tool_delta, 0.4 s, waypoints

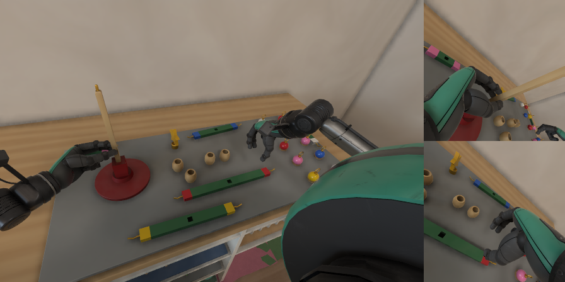R 181 405 437, 0 100 1, -39 0 92, 43, tips 14 18 125, 24 76 125, 6 76 126, -10 40 66, -21 39 60. L -230 385 378, 91 0 42, 42 -15 -90, 10, tips 16 -33 125, 25 -57 126, 7 -59 126, -10 -43 56, -22 -41 51. Base. Head -40 34. Camera 519, 6 65 75, 100 -10 0

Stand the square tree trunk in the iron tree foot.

R527492514501501500499t501500500i500499500m500499500r500500500l500500500 L499499482500500500509t500505500i499493500m500494500r500500501l500500500 B500500500 E500500
